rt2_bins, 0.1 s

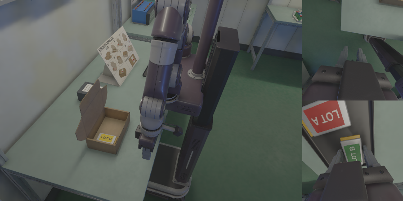R 255 -672 798, 0 1 -100, 100 -7 0, 63. L 54 452 1067, 0 2 -100, -1 -100 -2, 30. Base. Camera -23 838 1679, 15 -72 -68, -96 -27 6

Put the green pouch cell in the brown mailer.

0 128 128 128 128 128 128 90 128 128 128 128 128 128 173 128 128 128
